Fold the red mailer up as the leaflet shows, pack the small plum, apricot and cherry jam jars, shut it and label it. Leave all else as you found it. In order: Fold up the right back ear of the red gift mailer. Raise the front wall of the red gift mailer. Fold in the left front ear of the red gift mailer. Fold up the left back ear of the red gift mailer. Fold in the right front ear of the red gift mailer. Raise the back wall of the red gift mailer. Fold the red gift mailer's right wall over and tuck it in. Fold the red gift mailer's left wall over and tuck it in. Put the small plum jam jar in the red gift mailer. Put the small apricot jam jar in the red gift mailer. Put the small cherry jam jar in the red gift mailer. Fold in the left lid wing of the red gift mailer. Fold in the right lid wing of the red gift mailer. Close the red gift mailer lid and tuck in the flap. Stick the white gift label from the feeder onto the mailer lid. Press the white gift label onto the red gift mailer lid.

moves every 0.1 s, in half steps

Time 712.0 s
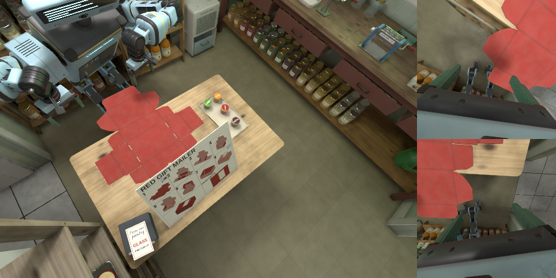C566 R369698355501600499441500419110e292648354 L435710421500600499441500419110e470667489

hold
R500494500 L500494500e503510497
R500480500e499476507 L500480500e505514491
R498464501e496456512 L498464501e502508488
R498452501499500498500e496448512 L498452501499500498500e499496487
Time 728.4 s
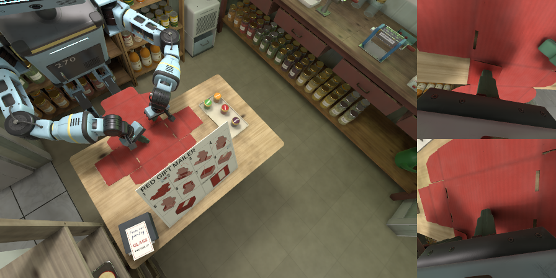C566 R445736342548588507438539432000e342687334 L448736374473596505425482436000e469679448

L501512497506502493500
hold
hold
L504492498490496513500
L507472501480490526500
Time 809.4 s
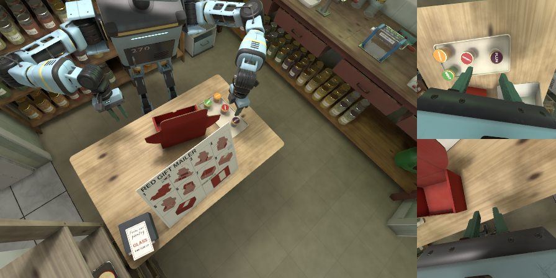C566 R421704356529592475411516458028e330664381 L549706376500600501540500408060e559640452

R500502500 L553520471500442500500e500534478
L534540482499464498500e503532486
L512552493499486498503e503524492
L502538499e502512499
hold
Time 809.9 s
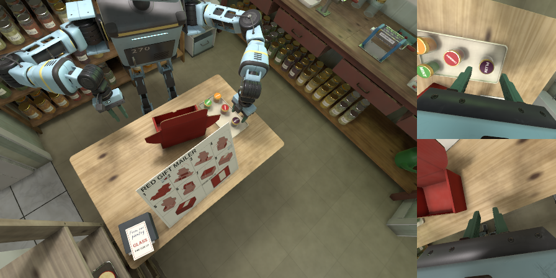C566 R421704356529592475411516458028e330665381 L556715372500600501560500420063e560647448

L500500500
hold
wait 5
R501500502
hold
hold
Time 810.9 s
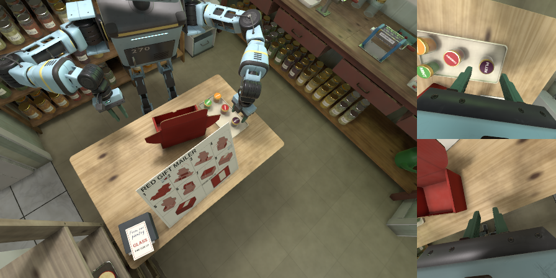C566 R421704356529592475411516458028e330665381 L556715372500600500560500420063e560647448

hold
L497522497500500500497
L494546496
L495558498
R500500500 L497558499
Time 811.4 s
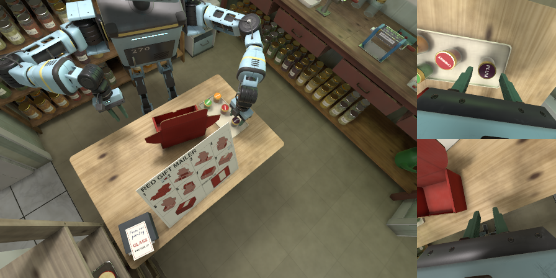C566 R421704356529592475411516458028e330665381 L555725372500600501560500420060e560651446

L500554500
L500544500
L500526500
hold
hold
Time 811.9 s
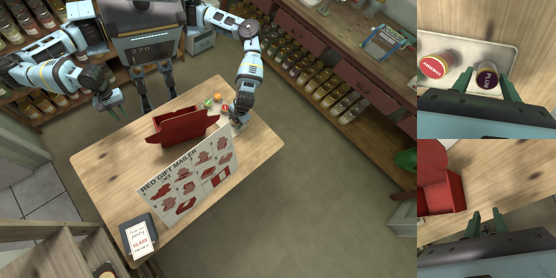C566 R421704356529592475411516458028e330665381 L555733372500600501560500420060e560656445

L500500500498500501495
hold
L500500500500500500495
hold
L500500500500500500495
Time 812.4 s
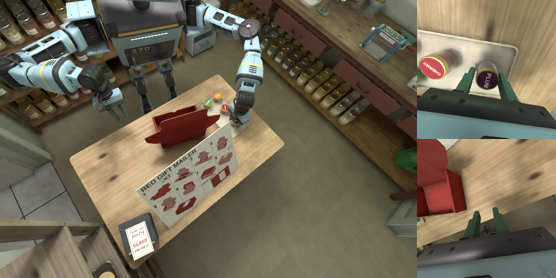C566 R421704356529592475411516458028e330665381 L555733372500600500560500420050e560656445

hold
L500500500500500500495
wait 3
L502500499500500500495
hold
L500500500
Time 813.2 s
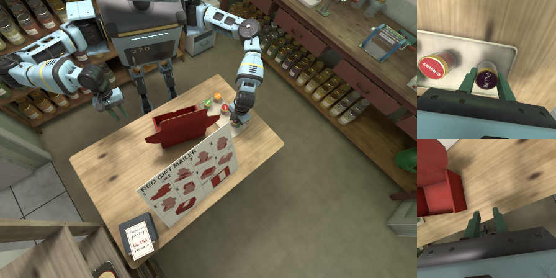C566 R421704356529592475411516458028e330665381 L555733372500600500560500420043e560656445

hold
hold
L500472500
L500442500
L498416501e496458510
L492406506500502500500e494448516
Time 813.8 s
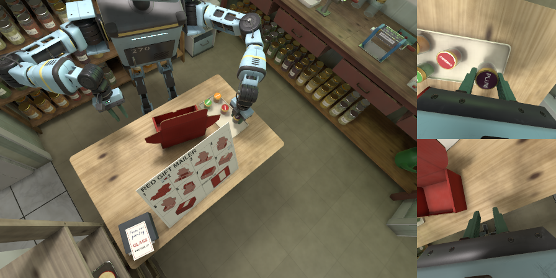C566 R421704356529592475411516458028e330665381 L555719372500600500559500420043e560650447

L468414518500510500500
L444436532502516499500
L426460541500522500500
L413484547501524502500
L405496537501522502500
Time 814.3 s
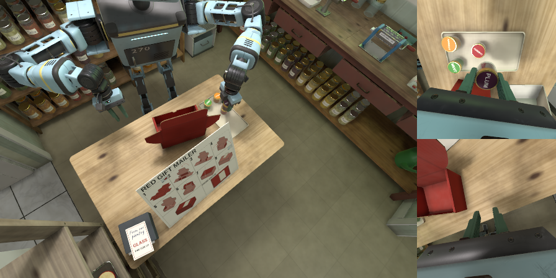C566 R421704356529592475411516458028e330665381 L537707382500600500544500410043e561640454

L402498519501518502500
L399500497500512500500e464480461
L399502477502506499500
L403500465
L406502461
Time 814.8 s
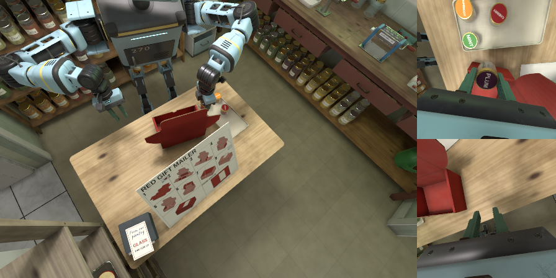C566 R421704356529592475411516458028e330665381 L510707378501600501537500407043e551636444

L405502459e437496442
L405502459e431498442
L405500459498500501500e431502449
L405502459e429510449
L408506456e424514452
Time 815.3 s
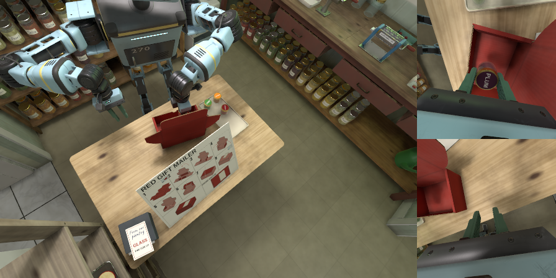C566 R421704356529592475411516458028e330665381 L483708368500600501537500407043e532637429

L413510456e420518453
L426516462e430522462
L444516469
L471514482
hold
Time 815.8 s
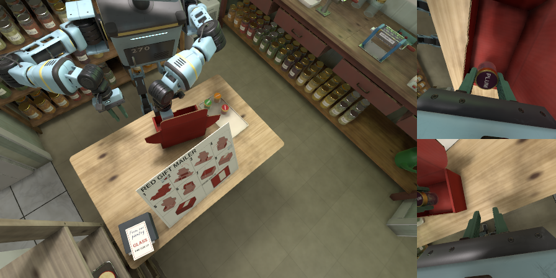C566 R421704356529592475411516458028e330664381 L468711360500600500537500407043e515642420

hold
hold
hold
hold
Re503512497 L501530502
L502562504
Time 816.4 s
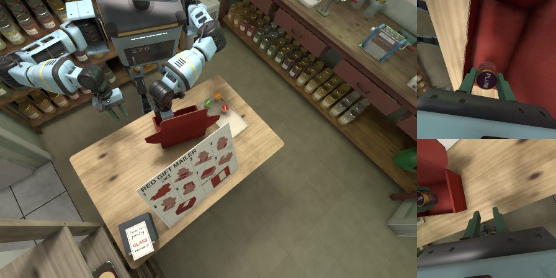C566 R421704356529592475411516458028e330665381 L468714360500600500537500407043e515644419

L501584502
L499580498
L499570503
L501544502500500500515
L500520500
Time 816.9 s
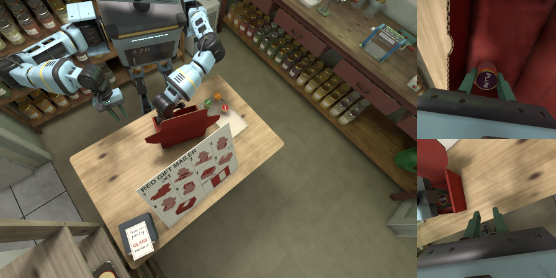C566 R421704356529592475411516458028e330666381 L468732360500600500537500407043e516654416

hold
L500500500
hold
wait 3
L500470500
L500436500
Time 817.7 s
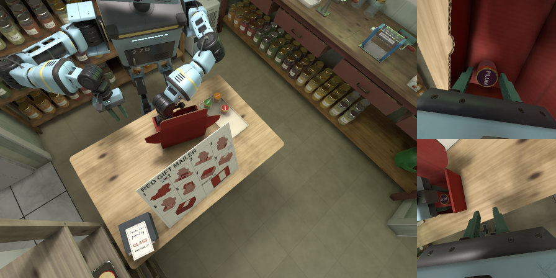C566 R421704356529592475411516458028e330666381 L468729360500600500537500407058e516653416

L500408500
L506400504500500500500e503446518
L535416516e529446529
L565442531
L589468541
